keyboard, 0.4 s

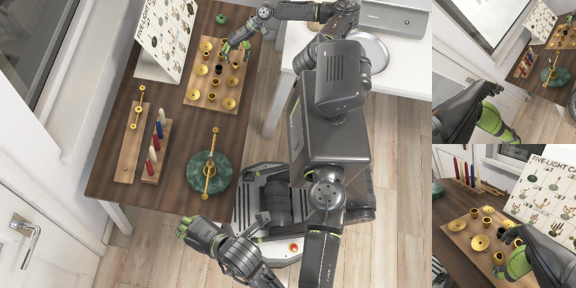R 150 1382 994, 3 93 -38, -100 -1 -10, 54, tips 15 12 124, 24 81 125, 7 82 125, -10 40 66, -22 39 60. L 24 1048 210, 0 100 0, 76 0 -65, 96, tips 15 12 123, 21 -106 124, 4 -106 125, -13 -107 122, -28 -104 102. Base. Camera 1448, 4 91 41, 100 -5 0

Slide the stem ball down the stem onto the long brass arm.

R> f4 s1
